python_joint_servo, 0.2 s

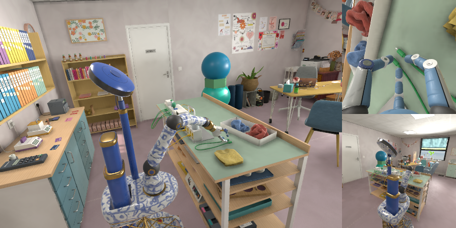R joints 8 26 35 95 119 -30 62, 683 155 918, 72 2 -70, -70 -3 -72, 29, tips 0 -23 147, 20 11 146, -20 12 146. Torso joints 353. Base. Camera 0 -1013 1660, 20 91 -36, 97 -25 -8
arm.servo_j([0.135, 0.455, 0.608, 1.653, 2.078, -0.526, 1.075])
arm.gripper.move(0.029)
arm.move_thumb(0.000, -0.023, 0.147)
arm.move_index(0.020, 0.011, 0.146)
arm.move_middle(-0.020, 0.012, 0.146)
torso.move(0.353)
base.move(0.000, 0.000, 0.000)

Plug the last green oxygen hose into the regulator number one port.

arm.servo_j([0.142, 0.456, 0.613, 1.653, 2.083, -0.521, 1.062])
arm.gripper.move(0.030)
arm.move_thumb(0.000, -0.022, 0.147)
arm.move_index(0.019, 0.011, 0.147)
arm.move_middle(-0.019, 0.011, 0.147)
